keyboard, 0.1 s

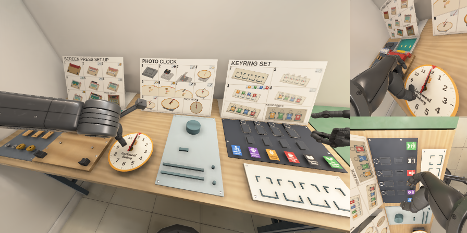R 442 284 254, -56 50 66, 32 87 -38, 52, tips 15 14 124, 23 80 125, 6 80 125, -10 41 66, -22 39 60. L -224 352 279, -2 100 7, 67 7 -74, 33, tips 15 -14 110, 15 -80 110, 7 -43 74, -10 -41 65, -22 -40 58. Base. Head 10 32. Camera 1257, -2 67 74, 100 3 0

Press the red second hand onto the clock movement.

L> a8 r5 w4 i1 e8
